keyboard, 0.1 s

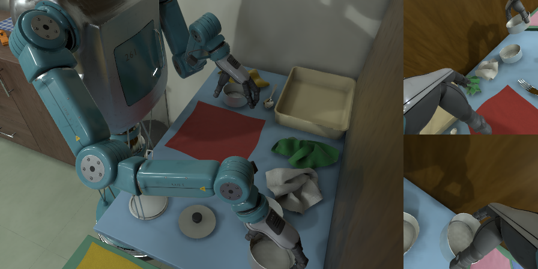R 157 657 312, 0 100 0, 84 0 -54, 96, tips 16 -13 123, 21 103 125, 4 100 125. L 97 578 748, 0 100 0, -91 0 41, 96, tips 15 12 123, 21 -106 124, 4 -106 125. Base. Camera 1582, 0 70 72, 100 0 0

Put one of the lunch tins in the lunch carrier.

R> x12 B -2 1 0.0
